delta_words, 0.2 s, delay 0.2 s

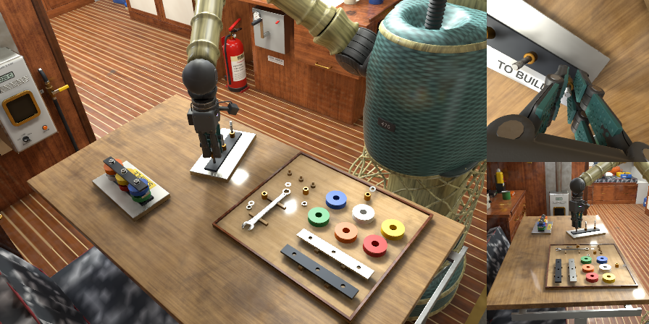R -153 729 927, -1 100 0, -15 0 -99, 11. Camera 1653, -6 64 76, 100 9 0

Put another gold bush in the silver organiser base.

R down 11 near 1 tipaway 0 close 3
